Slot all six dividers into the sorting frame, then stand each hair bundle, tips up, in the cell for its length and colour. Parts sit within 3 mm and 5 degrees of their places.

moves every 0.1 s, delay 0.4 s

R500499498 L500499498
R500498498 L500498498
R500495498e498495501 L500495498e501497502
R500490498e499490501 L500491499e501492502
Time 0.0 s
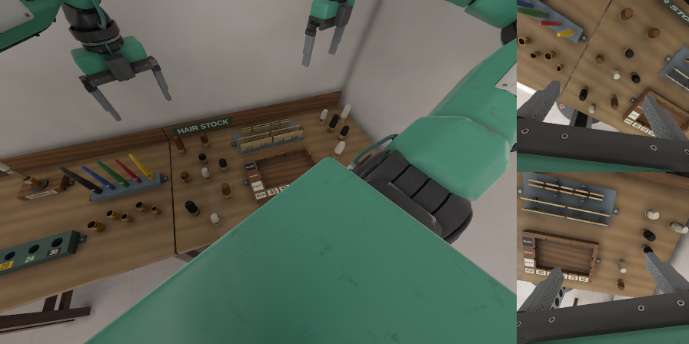C556 R543562390500600499578501563110e615520333 L429567340500600499578500563110e379524262 E461556

R500486498e499486501 L500487499e501488502
R500483498e498482501 L500483498e501485501
R500479498e498479501 L500479498e501482501
R500475498e498477501 L499476498e501479501
R500472499e498475501 L500473498e502477501
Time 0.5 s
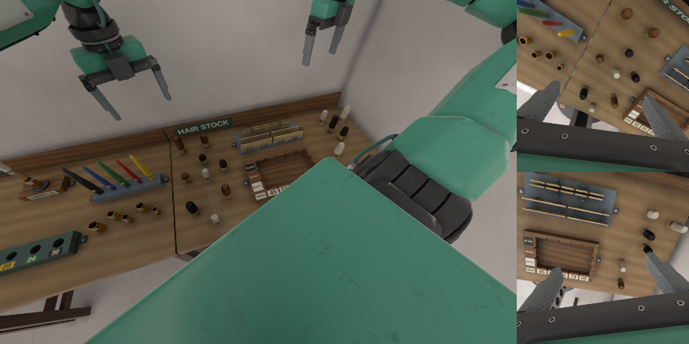C556 R543561390500600499578501563110e615519333 L429567340500600499578501563110e379524262 E461556

R500474499e498475501 L500474498e502478502
R500476498e498476500 L500476499e502479502
R500479498e499479501 L500480499e501481502
R500480498e499479501 L500480498e501481502
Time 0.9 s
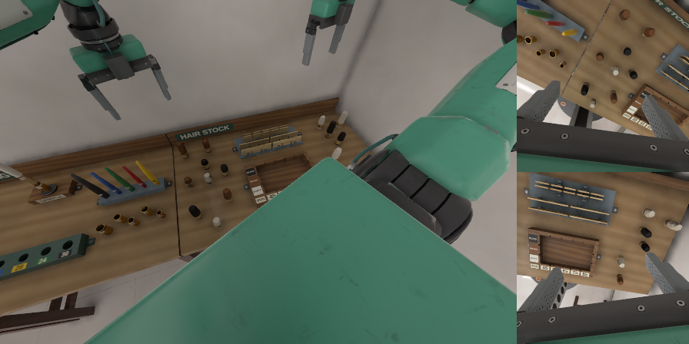C556 R543561390500600499578501563110e615519333 L429566340500600499578500563110e379524262 E461556

R500479498e499478501 L500478498e501480501
R500477498e498477501 L499477498e501480501
R500478498e498478501 L500479498e501480501
R500480498e499479501 L500480498e501481502
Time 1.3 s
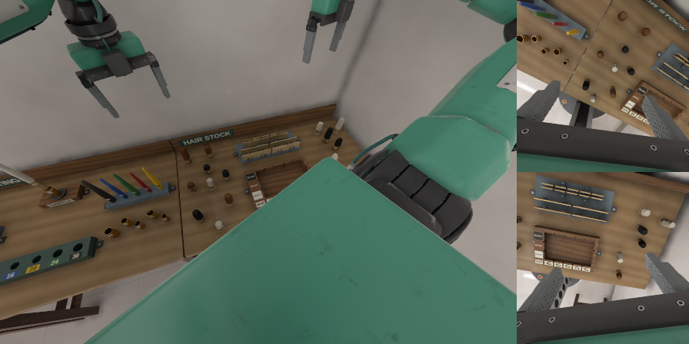C556 R543560390500600499578501563110e615519333 L429565340500600499578500563110e380524262 E461556

R500479498e499478501 L500479498e501481502
R500477498e498477501 L500477498e501480502
R500478498e498478501 L500478498e501480502
R500477498e498478501 L500478498e502479502
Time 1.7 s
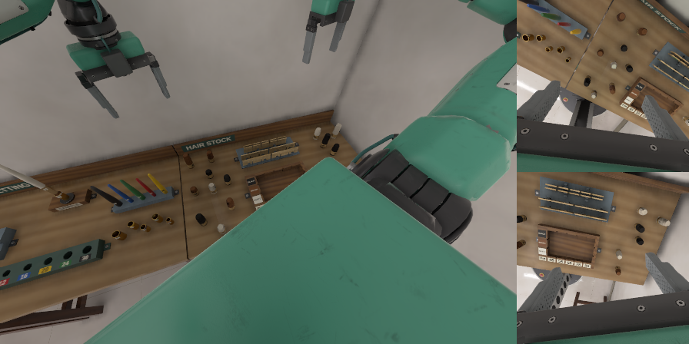C556 R543560390500600499578501563110e615519333 L429565340500600499578500563110e379524262 E461556

R500478498e498478501 L500479498e501480502
R500478498e499478501 L500478498e501480502
R500477498e499477501 L499477498e501479502
R500477498e499477501 L499478498e501479502
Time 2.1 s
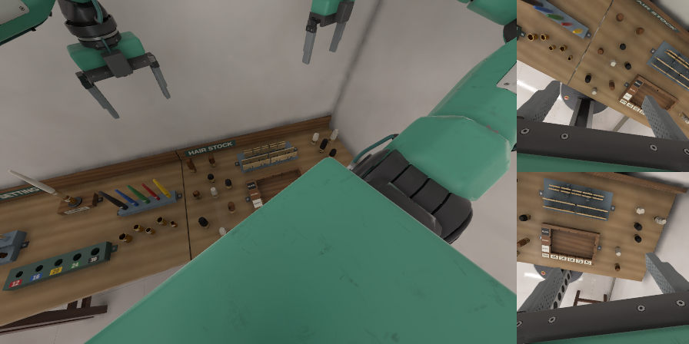C556 R543560390500600499578501563110e615519332 L429565340500600499578500563110e379524262 E461556

R500476498e498476501 L500477498e502479502
R500478497e498478501 L500479498e502480502
R500480497e499479501 L500480498e502481502
R500479498e499478501 L500479498e501481502
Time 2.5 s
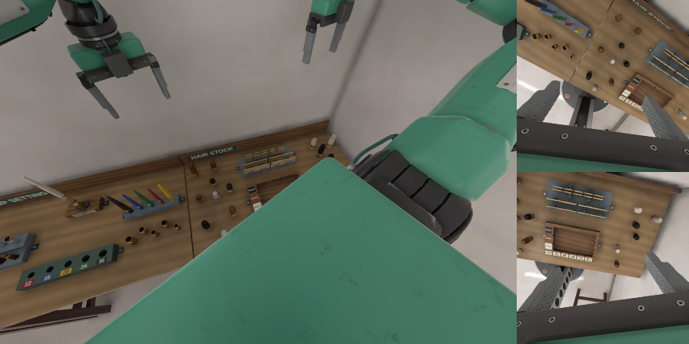C556 R543560390500600499578501563110e615518333 L429565340500600499578500563110e379523262 E461556

R500477499e498476501 L500477498e501480502
R500477498e498477501 L500477498e502480502
R500479497e498479501 L500479498e502481502
R500480498e499479501 L500480498e502482502
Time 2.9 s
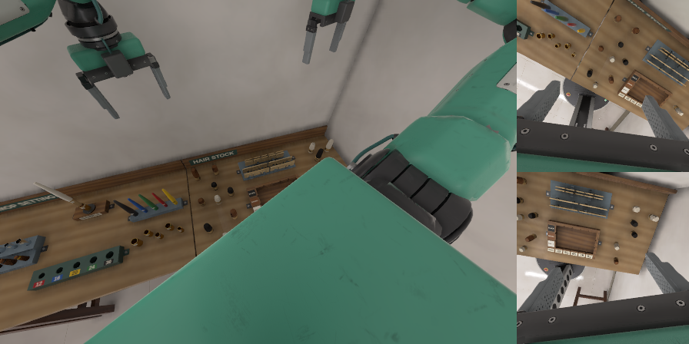C556 R543560390500600499578501563110e615519332 L429566340500600499578501563110e379524262 E461556

R501481498e499480501 L500481498e501482502
R501483498e499481502 L500483498e501483502
R500487498e499484502 L499488498e500486502
R500492498e499490502 L499492498e501492502
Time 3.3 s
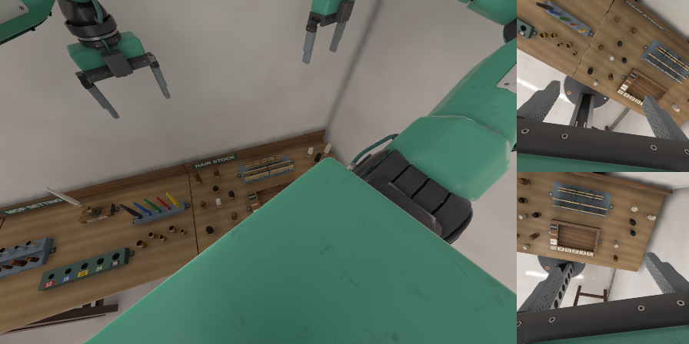C556 R543560390500600499578501563110e615518332 L429565340500600499578500563110e379523262 E461556

R500496498
hold
R500497498
hold
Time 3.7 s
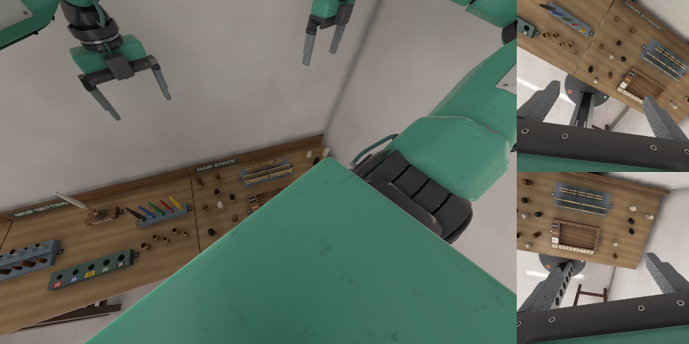C556 R543561390500600499578501563110e615519333 L429566340500600499578501563110e379524262 E461556

R500498497
E501500
E517496
E545488
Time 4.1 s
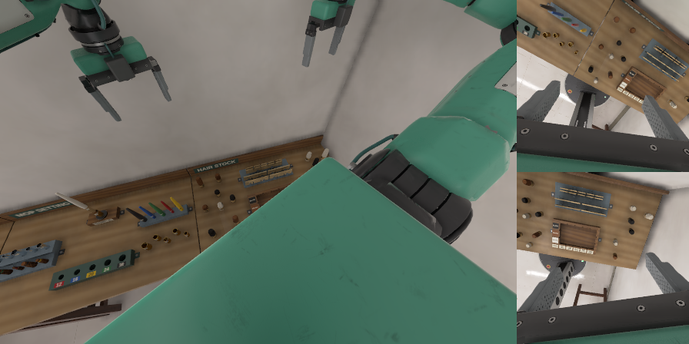C556 R543562390500600499578501563110e616520332 L429567340500600499578501563110e379525262 E461556

E577479
E599473
E603472
E586476
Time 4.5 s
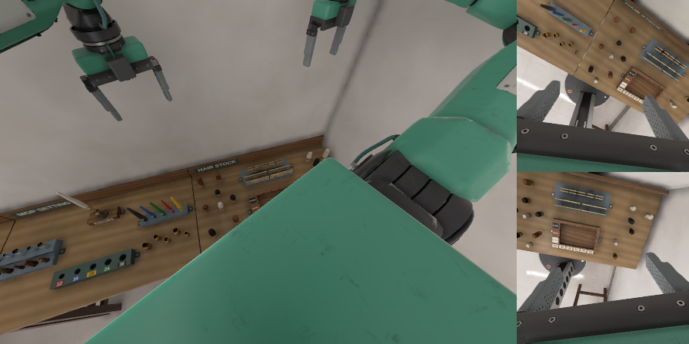C556 R546562389500600499579501562110e617520331 L430567341500600499579500562110e380525264 E462556

E554485
hold
hold
hold
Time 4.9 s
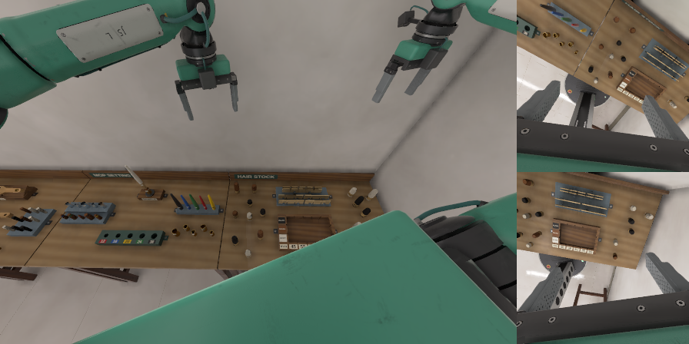C550 R600564360499600499596501530110e645522279 L475569356500600499596501529110e399527302 E483550

hold
hold
hold
L499499498
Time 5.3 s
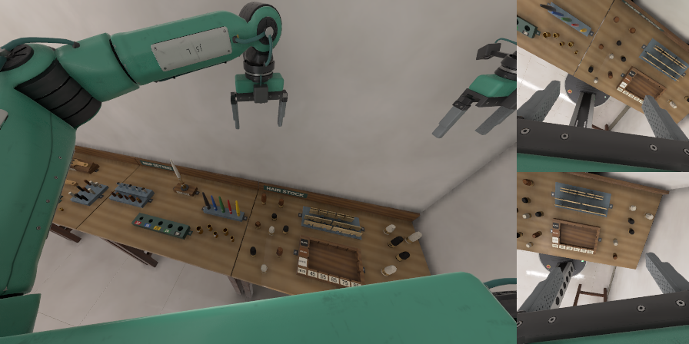C547 R622565338499600499599501511110e652523251 L499570358500600499599501511110e415528318 E493547

L502500497500499498500
L507502495498496495500e502504502
L513505493495493490500e499506502
L521507490492489485500e496510502
L528507487489484481500e495515503
L534503485485480478500e494517503
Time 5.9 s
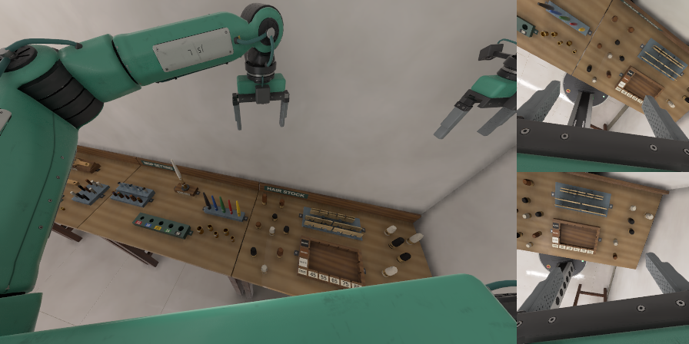C547 R622565338499600499599501511110e652523250 L500571357502600499599498512110e415528319 E494547

L538498485480476475500e493519503
L541492487475472473500e491521502
L539485491470469473500e490525502
L536478497464466473500e488527501
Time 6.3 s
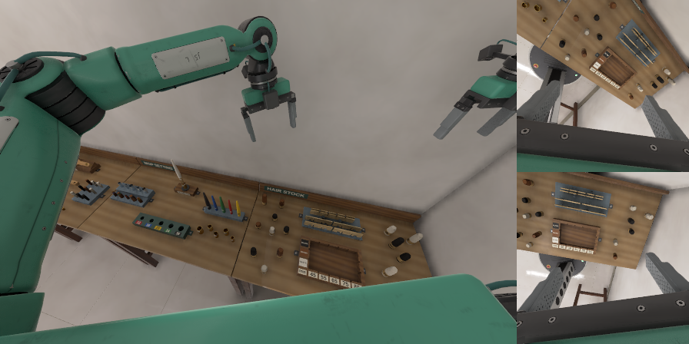C547 R622565338499600499599501511110e652523250 L509574354522597490594482529110e413532320 E494547

L531472505459465473500e488525500
L523470515456465474500e490525500
L514471524454467476500e489528499
L505475532453469477500e489528498
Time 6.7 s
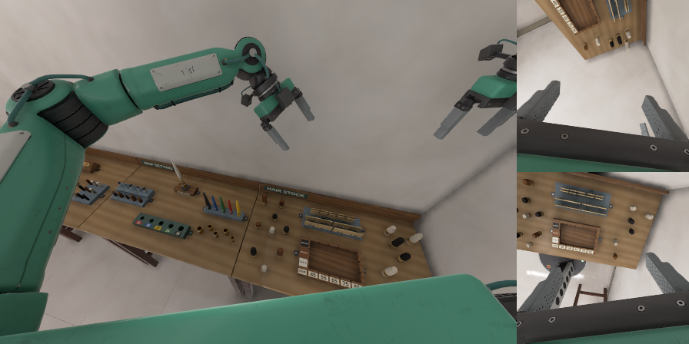C547 R622565338499600499599501511110e652523250 L528570349567570475557472577110e409540320 E494547

L497481537453471479500e490526498
L490490538456474481500e491524497
L486495537460477482500e492520497
L485501534465481485500
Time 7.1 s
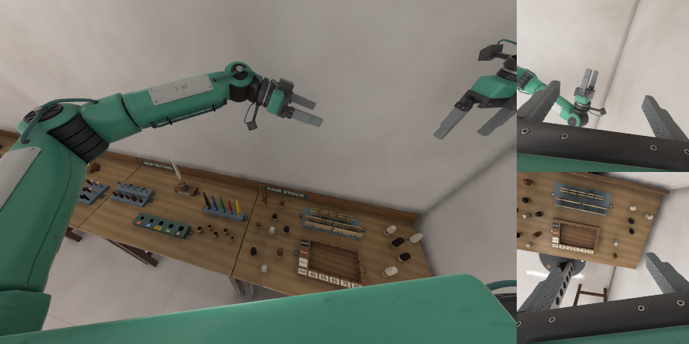C547 R623565338499600499599501511110e652524250 L538559357596525487507523597110e403551320 E494547

L485506528471484488500
L487505521478488490500
L490505513485492493500
L493502506492496496500
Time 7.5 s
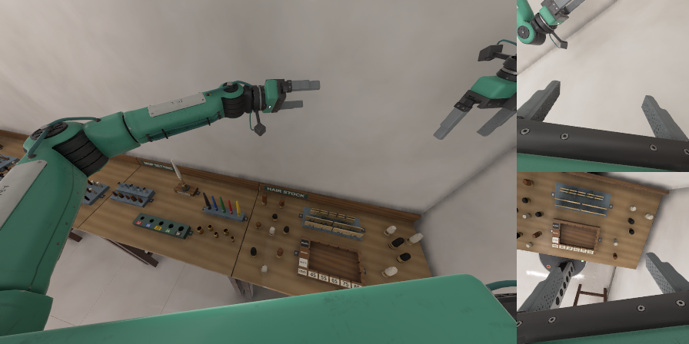C547 R623565338499600499599501511110e652523250 L534555374598499518489578562110e399559318 E494547

L497500501497498499500
hold
hold
hold
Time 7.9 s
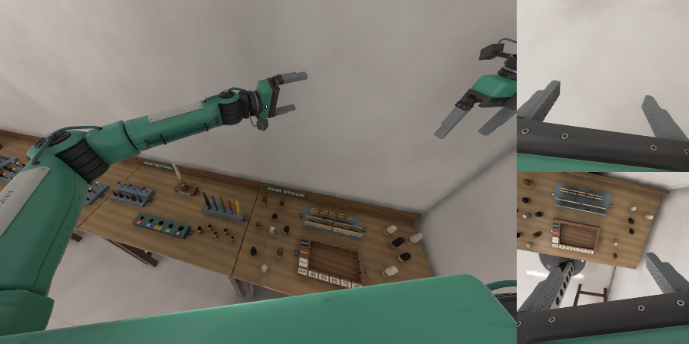C547 R623565338499600499599501511110e652523250 L529557383594495534493594534110e397564317 E494547

hold
hold
L498498497
L497497496
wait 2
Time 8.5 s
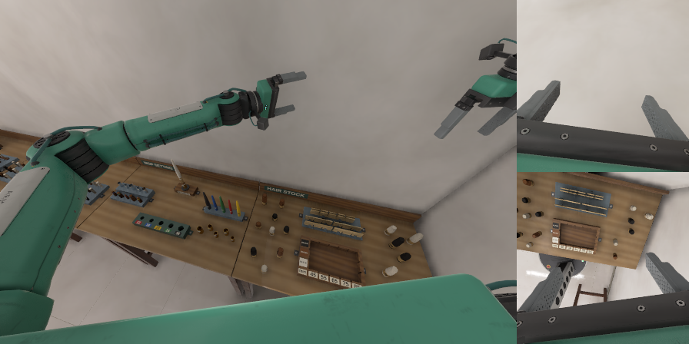C547 R623565338499600499599501511110e652523250 L529558383593495535493594533110e396564317 E494547

hold
L499499499
L498500500
L496503502498498499500
L493507506495495498500
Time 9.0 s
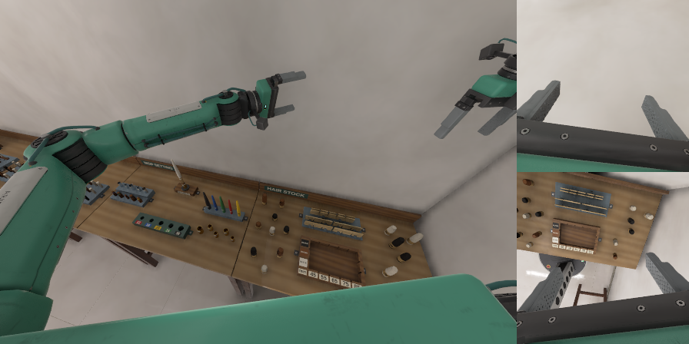C547 R623564338499600499599501511110e652523250 L529557383593495535493594533110e396563317 E494547

L490512510493492497500
L486518514490489496500
L482525517487486496500
L478532519485484496500
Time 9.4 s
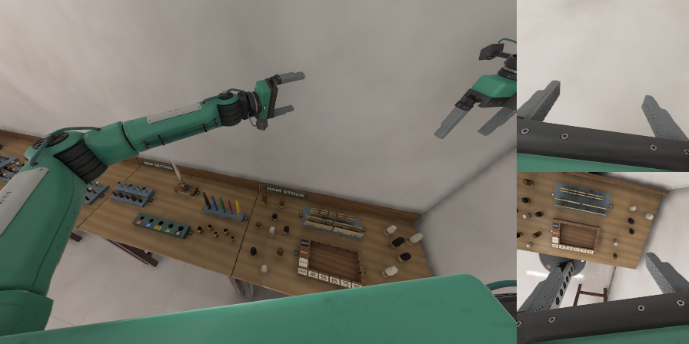C547 R623565338499600499599501511110e652523250 L528558384593495537493595530110e396564317 E494547

L473540520483481495500
L468548519480479495500
L463555515477477495500e495529490
L457561510474475495500e495529489
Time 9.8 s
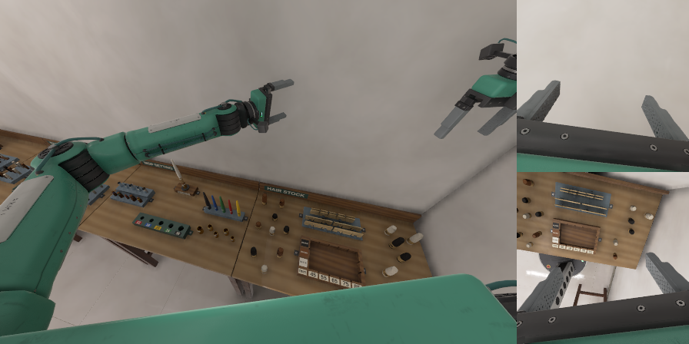C547 R623565338499600499599501511110e652523250 L523566390586497551494599516110e394570316 E494547

L453568504471473495500e495528488
L449573496470472496500e495528487
L448576485469471497500e495527486
L447578473468470498500e495527485
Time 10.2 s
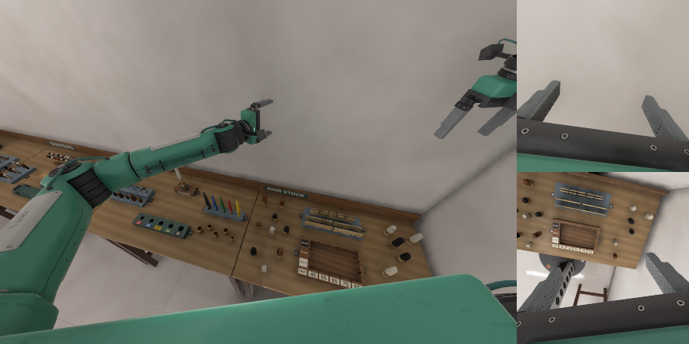C547 R623565338499600499599501511110e652523250 L507591399563514576502598480110e391581312 E494547

L445578461465468497500e495525484
L448574451462464492500e494519485
L458559450464461487500e495509491
L470540458470462485500e495501497
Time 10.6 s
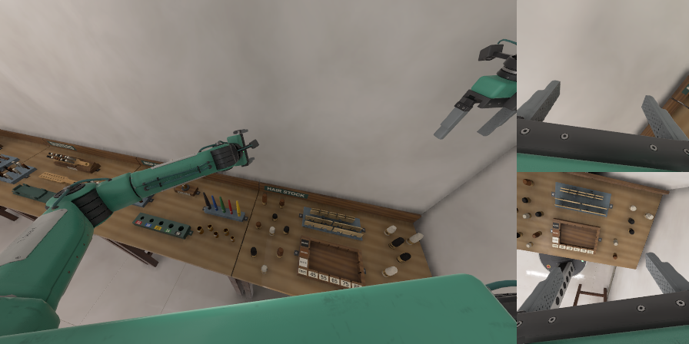C547 R623565338499600499599501511110e652523250 L486623396529549582524579444110e388594306 E494547

L480525466475464485500e496495501
L485516470478465487500e497493502
L487511472480468489500e497492502
L489508474483471492500e497493502
